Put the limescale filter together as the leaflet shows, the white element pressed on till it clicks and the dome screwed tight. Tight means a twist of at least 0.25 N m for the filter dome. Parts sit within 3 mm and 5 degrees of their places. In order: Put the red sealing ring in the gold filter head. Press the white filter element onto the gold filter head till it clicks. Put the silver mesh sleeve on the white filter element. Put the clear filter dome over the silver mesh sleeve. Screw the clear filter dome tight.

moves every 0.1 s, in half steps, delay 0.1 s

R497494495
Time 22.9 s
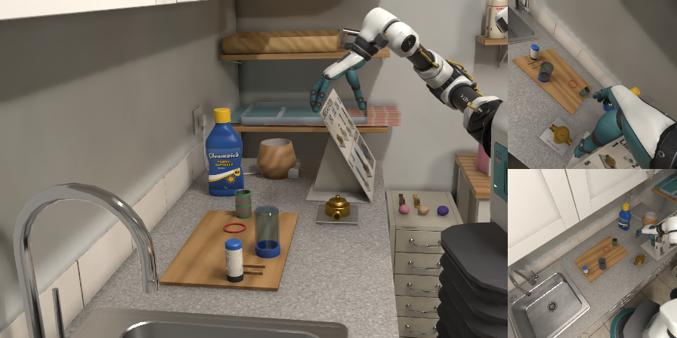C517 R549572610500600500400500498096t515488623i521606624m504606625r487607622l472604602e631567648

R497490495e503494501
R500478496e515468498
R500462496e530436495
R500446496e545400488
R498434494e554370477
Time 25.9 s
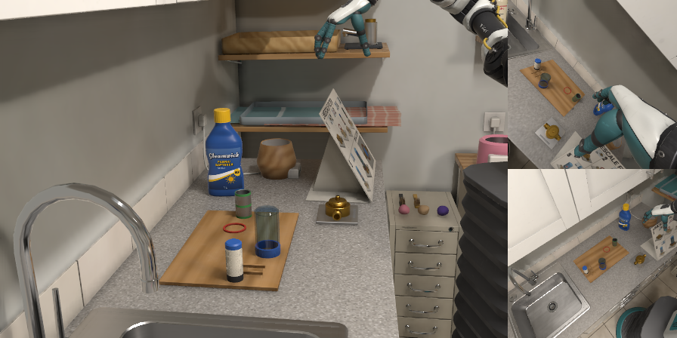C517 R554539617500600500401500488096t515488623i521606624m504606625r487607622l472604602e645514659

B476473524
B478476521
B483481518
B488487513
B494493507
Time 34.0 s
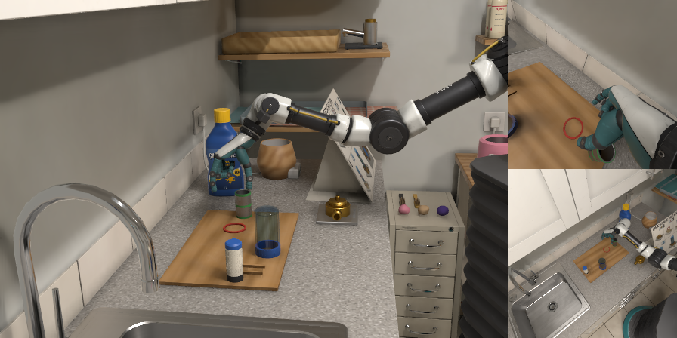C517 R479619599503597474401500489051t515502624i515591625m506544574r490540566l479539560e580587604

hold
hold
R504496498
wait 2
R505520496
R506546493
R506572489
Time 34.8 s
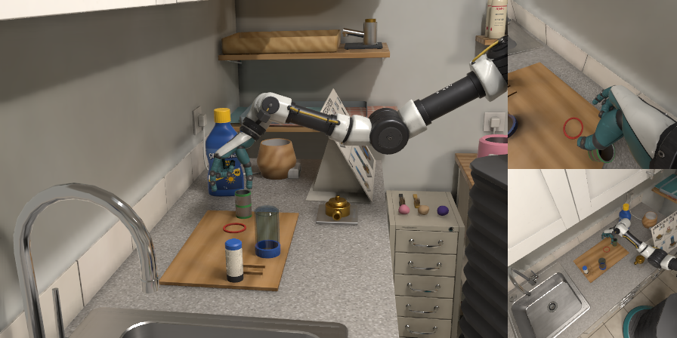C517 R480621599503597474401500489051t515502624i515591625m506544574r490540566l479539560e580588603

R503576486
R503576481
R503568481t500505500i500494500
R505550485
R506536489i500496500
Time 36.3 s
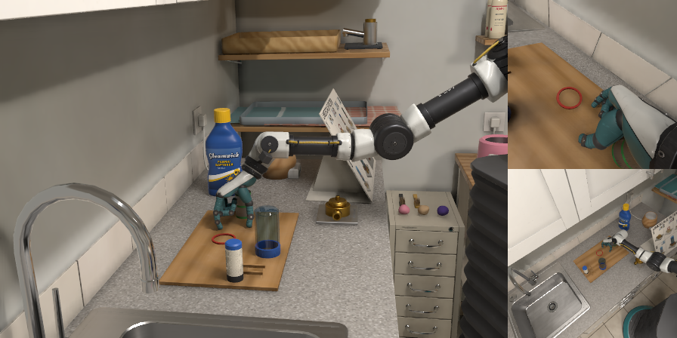C517 R480643595503597474401500489040t515507624i515581625m506544575r490540566l478539560e581589599

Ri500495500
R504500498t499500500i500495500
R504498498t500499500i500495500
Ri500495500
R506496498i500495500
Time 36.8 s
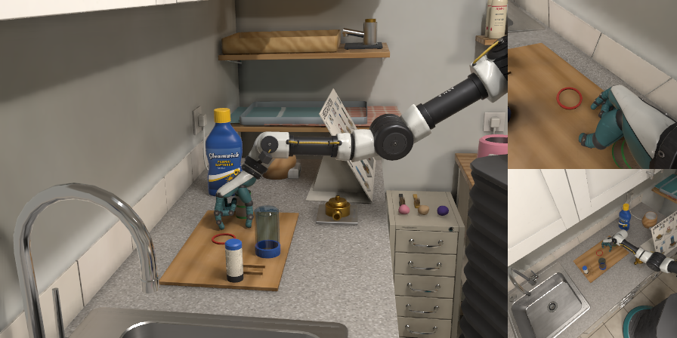C517 R480643594503597474401500489036t515508624i515576625m506544575r490540566l478539560e581590599

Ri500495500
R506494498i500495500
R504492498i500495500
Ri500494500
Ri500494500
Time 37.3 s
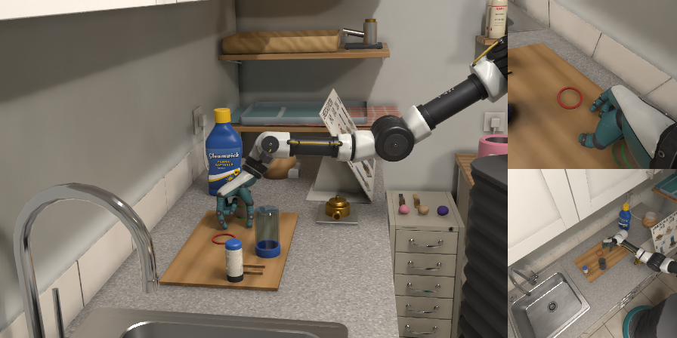C517 R480643594503597474401500489033t515508624i515569626m506544575r490540566l478539560e582590599

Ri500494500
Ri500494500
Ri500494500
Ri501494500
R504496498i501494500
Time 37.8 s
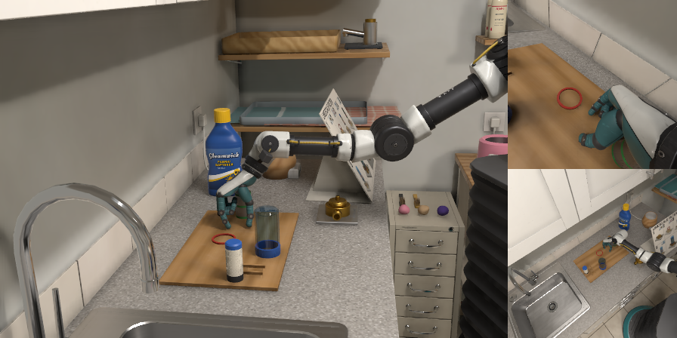C517 R480643594503597474401500489028t515508624i516559626m506544575r490540566l478539560e581590599

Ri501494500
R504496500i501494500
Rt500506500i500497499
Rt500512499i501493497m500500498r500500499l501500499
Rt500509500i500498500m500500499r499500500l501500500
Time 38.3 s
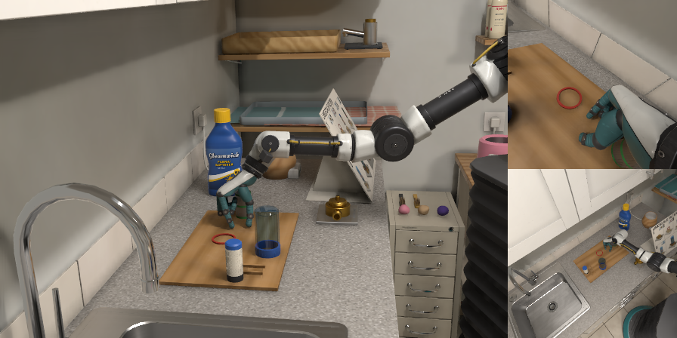C517 R480643595503597474401500489019t515514624i517551625m506544574r490540566l479539560e582591599

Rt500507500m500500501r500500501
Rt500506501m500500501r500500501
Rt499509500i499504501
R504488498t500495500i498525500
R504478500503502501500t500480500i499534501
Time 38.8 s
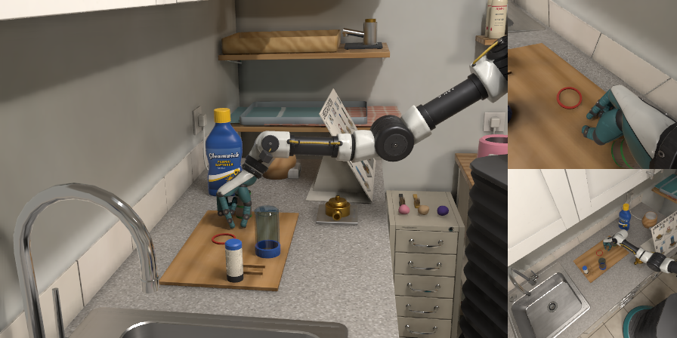C517 R480643595503596474401500489012t515523624i516558626m506544574r490540566l479539560e582591599

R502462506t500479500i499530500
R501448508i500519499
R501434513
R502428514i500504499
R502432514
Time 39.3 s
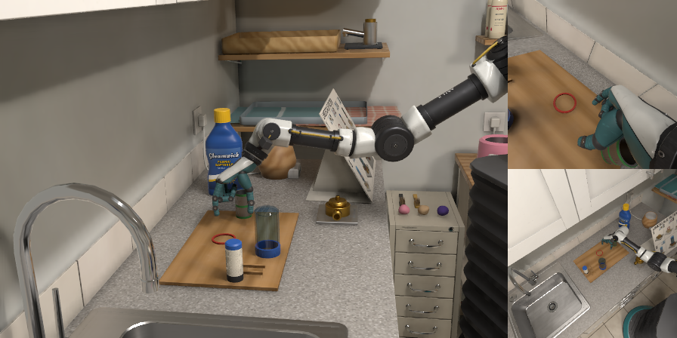C517 R480631597502597475401500490050t515502624i515591626m506544574r490540566l479539560e582591602

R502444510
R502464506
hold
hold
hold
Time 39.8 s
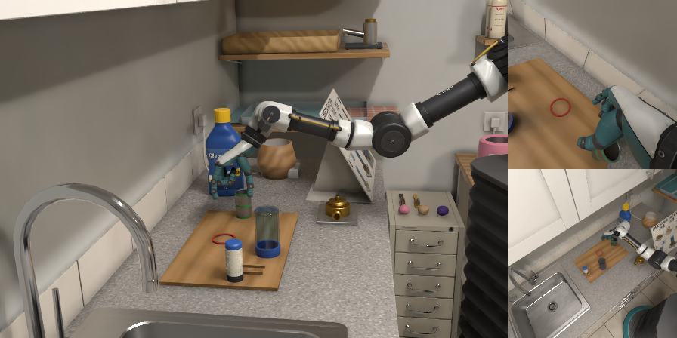C517 R480624599502597475401500490050t515502624i515591625m506544574r490540566l479539560e581589603

R498504484500508500500
R494510466498518501500
R489520444498530501500
R487524432500536500500
R488528429502540499500
R487532434500538500500
